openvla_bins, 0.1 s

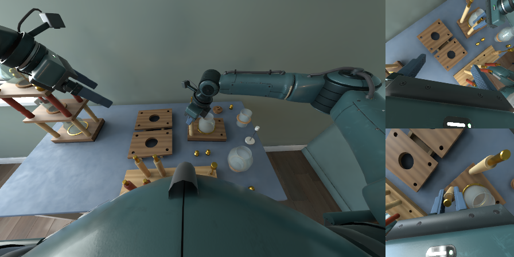R -8 -38 559, -29 47 83, 52 -66 55, 21. L -266 -101 362, 37 30 88, 68 56 -47, 110. Base. Head -3 50. Camera 532, 0 -64 -77

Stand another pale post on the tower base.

128 128 128 128 128 128 94 128 128 128 128 128 128 255 128 128 128 128 128
